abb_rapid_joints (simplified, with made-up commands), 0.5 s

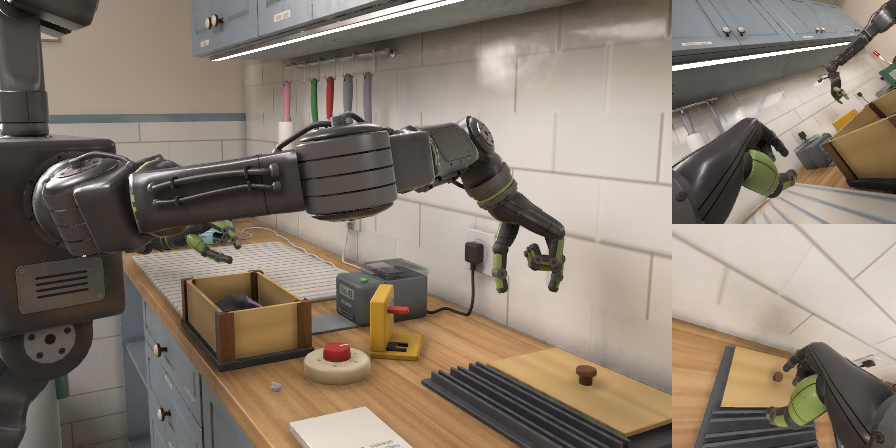R joints 110 62 -107 85 -112 72 -119, 569 -448 160, -1 0 -100, 82 -57 -1, 39, tips 15 10 125, 15 83 125, 6 44 74, -10 41 65, -21 39 60. L joints 93 77 -126 109 45 40 28, 456 208 115, 48 -69 -55, -30 45 -84, 11, tips 15 -28 124, 16 -65 125, 6 -43 74, -10 -40 66, -21 -39 59. Torso joints 438. Base. Camera -213 -994 406, 61 77 -17, 78 -62 -1
T_ROB_R: MoveAbsJ [109.9,62.5,-107.0,85.5,-112.4,72.5,-118.9], v10, fine, tool0;
T_ROB_R: g_MoveTo 38.8;
T_ROB_R: Set_thumb [14.6,9.8,124.8];
T_ROB_R: Set_index [14.9,83.5,125.4];
T_ROB_R: Set_middle [6.4,43.8,74.0];
T_ROB_R: Set_ring [-9.9,40.7,65.4];
T_ROB_R: Set_little [-21.4,39.3,59.8];
T_ROB_L: MoveAbsJ [93.0,77.3,-125.6,109.2,45.4,40.2,27.7], v10, fine, tool0;
T_ROB_L: g_MoveTo 11.1;
T_ROB_L: Set_thumb [14.8,-28.2,124.2];
T_ROB_L: Set_index [15.5,-65.3,125.4];
T_ROB_L: Set_middle [6.2,-43.2,74.0];
T_ROB_L: Set_ring [-9.8,-40.4,65.9];
T_ROB_L: Set_little [-21.4,-39.1,59.3];
Set_torso [438.2];
Set_base [0.0,0.0,0.0];

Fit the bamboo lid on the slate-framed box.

T_ROB_R: MoveAbsJ [101.8,59.1,-106.6,66.3,-109.7,60.9,-129.4], v200, fine, tool0;
T_ROB_R: g_MoveTo 39.7;
T_ROB_R: Set_thumb [14.6,9.1,124.7];
T_ROB_R: Set_middle [6.5,43.9,73.6];
T_ROB_R: Set_ring [-9.9,40.8,65.5];
T_ROB_R: Set_little [-21.2,39.3,59.8];
T_ROB_L: g_MoveTo 10.8;
T_ROB_L: Set_thumb [14.9,-28.1,124.1];
T_ROB_L: Set_index [15.4,-65.4,125.3];
T_ROB_L: Set_middle [6.0,-43.3,73.4];
T_ROB_L: Set_ring [-9.8,-40.4,66.0];
T_ROB_L: Set_little [-21.0,-39.3,59.1];
Set_base [0.0,0.1,0.0];
